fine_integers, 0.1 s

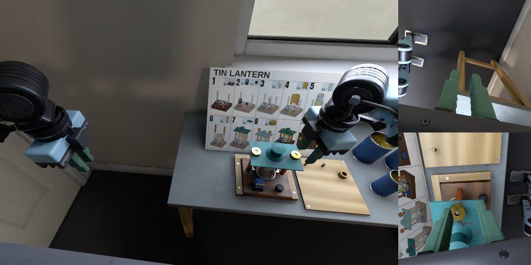R 499 -252 175, 0 0 -100, -98 -18 0, 35. L 391 304 205, 0 1 -100, 100 7 0, 17. Base. Head 6 50. Camera 200 9 581, 64 7 -77, 11 -99 0
49910,-25205,17509,24163,-20046,60,3456,39094,30398,20528,-21373,-23009,-96,1662,0,0,0,1072,8712

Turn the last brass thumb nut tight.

46584,-28983,19209,25949,-17789,159,3456,39077,30368,20570,-21377,-23009,-112,1662,-6,-9,0,1067,8714
